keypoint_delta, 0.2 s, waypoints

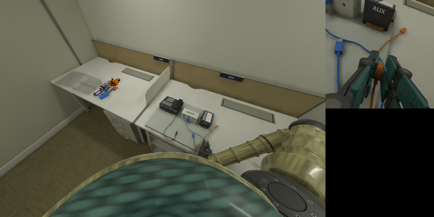R 324 817 320, 36 56 75, 91 -1 -42, 15. Camera 897, 0 77 64, 100 0 0

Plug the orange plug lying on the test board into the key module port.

R498488533520496495493497506
